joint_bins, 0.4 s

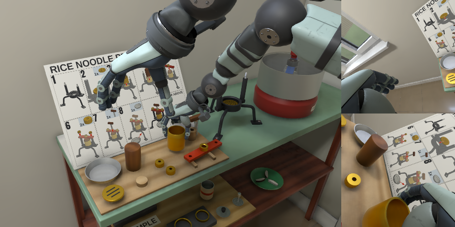R joints 112 8 -36 83 -38 10 -5, 582 -396 58, 0 0 -100, 100 0 0, 48, tips 13 8 105, 20 69 106, 6 69 105, -8 34 50. L joints 146 -8 56 78 57 -25 -2, 539 -47 354, 0 0 -100, -100 0 0, 81, tips 13 10 103, 18 -89 104, 3 -89 105, -11 -90 102. Torso joints 719. Base. Camera 368 321 582, 26 -81 -52, -95 -32 2

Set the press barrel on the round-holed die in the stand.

177 116 107 193 121 130 119 107 128 128 128 128 128 128 128 128 128 128 129 126 128 127 128 126 128 127 127 255 128 128 128 128 128 128 128 128 128 128 128 128 128 128 128 128
